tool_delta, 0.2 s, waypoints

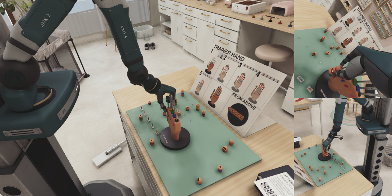R 31 549 675, 7 99 -12, 87 0 50, 10, tips 15 29 125, 16 62 126, 6 45 62. Base. Camera 685, -7 58 81, 99 12 0

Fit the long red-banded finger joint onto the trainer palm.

R500500501500500500507t500494500i499507500m500499503 B500500500
